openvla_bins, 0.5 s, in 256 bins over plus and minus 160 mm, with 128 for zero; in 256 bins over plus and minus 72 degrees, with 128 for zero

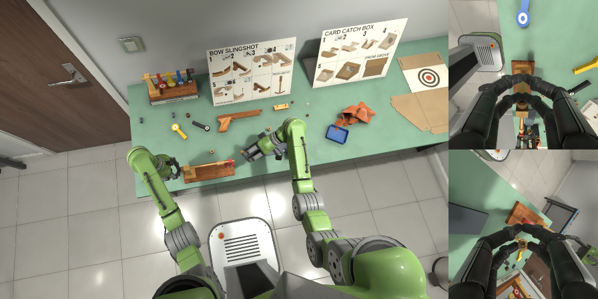R 105 28 1119, -69 46 57, -42 39 -82, 0, tips 18 -8 146, 18 5 146, -18 13 146, -18 -15 146. L -218 90 1068, 26 23 94, -18 -94 28, 0, tips 19 6 146, 18 -7 146, -18 -8 146, -18 5 146. Base. Camera 2052, 0 -28 -96

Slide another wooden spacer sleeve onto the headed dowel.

127 144 122 164 99 81 0 128 128 128 128 129 128 128 128 128 128 128 128 128 128 128 128 128 128 0 128 128 128 128 128 128 128 128 128 128 128 128 128 128 128
